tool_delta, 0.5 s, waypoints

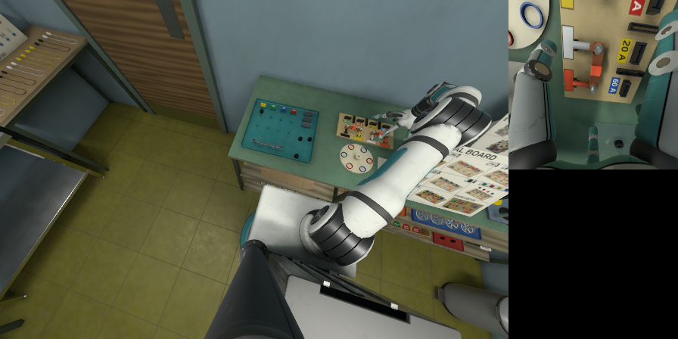R 714 751 499, 0 100 0, 90 0 44, 158, tips 0 -90 147, 113 -36 129, 53 72 147, -52 72 147, -113 -37 129. Base. Camera 818, 0 93 36, 100 0 0

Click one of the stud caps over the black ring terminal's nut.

R535428470500500500474t500516499i500500500m490487499r510486499l500501500 B500500500
